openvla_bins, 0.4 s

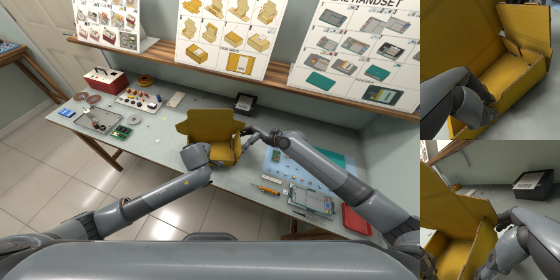R 133 2 706, -82 43 38, -6 -71 70, 96, tips 17 -17 119, 29 106 123, 6 107 125, -18 107 121. L -20 93 698, 0 63 78, -13 77 -63, 0, tips 16 -36 123, 24 -50 125, 6 -48 123, -12 -45 119. Base. Head 0 54. Camera 1470, 0 -58 -81

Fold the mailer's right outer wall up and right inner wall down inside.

129 128 128 128 128 128 255 128 128 128 128 128 128 128 128 128 128 128 128 128 128 128 128 128 128 0 128 128 128 128 128 128 128 128 128 128 128 128 128 128 128 128 128
